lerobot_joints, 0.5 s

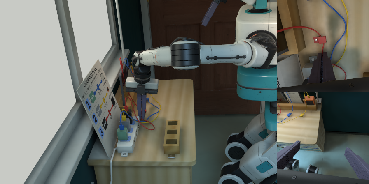R joints 118 81 -65 137 -65 95 -125, 327 -250 277, 46 23 -85, 19 -97 -16, 128. L joints 111 49 -123 100 95 -68 -29, 502 280 21, 11 3 -99, -96 -24 -12, 3. Torso joints 236. Camera 34 1361 709, 36 -82 -44, -93 -35 -10
{"right_j1.pos": 117.6, "right_j2.pos": 80.8, "right_j3.pos": -64.5, "right_j4.pos": 136.7, "right_j5.pos": -64.7, "right_j6.pos": 95.0, "right_j7.pos": -124.9, "right_grip.pos": 100, "left_j1.pos": 110.9, "left_j2.pos": 48.6, "left_j3.pos": -122.6, "left_j4.pos": 99.6, "left_j5.pos": 95.1, "left_j6.pos": -68.3, "left_j7.pos": -28.9, "left_grip.pos": 2, "t1.pos": 235.7}

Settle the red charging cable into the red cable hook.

{"right_j1.pos": 117.6, "right_j2.pos": 80.8, "right_j3.pos": -64.5, "right_j4.pos": 136.7, "right_j5.pos": -64.7, "right_j6.pos": 95.0, "right_j7.pos": -125.0, "right_grip.pos": 100, "left_j1.pos": 112.7, "left_j2.pos": 50.2, "left_j3.pos": -122.1, "left_j4.pos": 101.8, "left_j5.pos": 97.2, "left_j6.pos": -71.8, "left_j7.pos": -20.3, "left_grip.pos": 0, "t1.pos": 235.7}
